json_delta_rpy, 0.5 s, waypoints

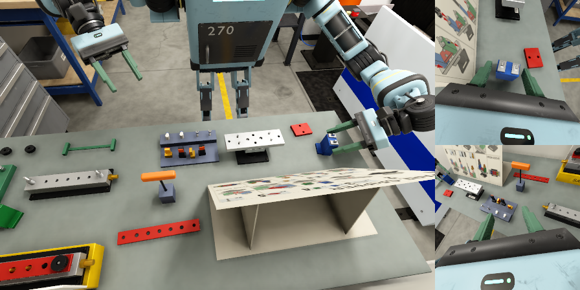R 409 -333 225, 63 44 -65, 57 -82 0, 60. L 533 250 52, -14 -74 -66, -98 20 -1, 64. Base. Camera 858 -165 566, -56 9 -82, 12 99 2

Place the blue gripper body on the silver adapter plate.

{"right": {"position": {"x": -0.2, "y": 0.0, "z": 0.1}}, "left": {"position": {"x": -2.9, "y": -8.7, "z": -12.9}, "rotation": {"roll": 0.1, "pitch": -0.1, "yaw": 0.2}, "grip": 0.22}, "base": {"forward": -0.2, "left": -0.2, "turn_left": 0.0}}
